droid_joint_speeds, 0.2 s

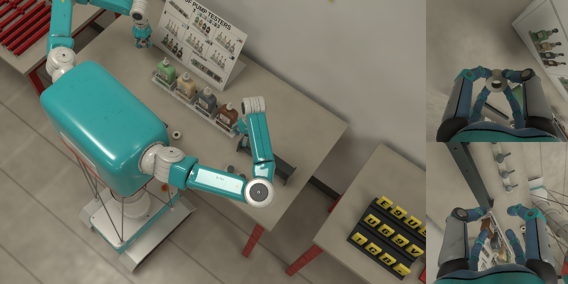R joints 63 89 -44 124 104 -96 -67, 356 -357 281, 1 1 -100, -49 87 0, 50, tips 0 -32 123, 32 0 123, 0 32 123, -32 0 123. L joints 76 70 -82 109 -90 76 61, 436 305 138, 0 1 -100, 99 12 0, 30, tips 0 20 122, 21 0 122, 0 -23 122, -22 0 122. Torso joints 474. Base. Camera -311 -728 1796, 33 26 -91, 69 -72 4

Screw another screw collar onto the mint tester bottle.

[0.00, 0.00, 0.00, 0.00, 0.00, 0.00, 0.00, 0.60, 0.000, 0.000, 0.000, 0.000, 0.000, 0.000, 0.000, 0.000, 0.000, 0.000, 0.000, 0.000, 0.37, -0.27, 0.20, 0.15, 0.25, 0.36, 2.43, 0.88, 0.000, 0.000, 0.000, 0.000, 0.000, 0.000, 0.000, 0.000, 0.000, 0.000, 0.000, 0.000, -0.001, 0.000, 0.000, 0.00]
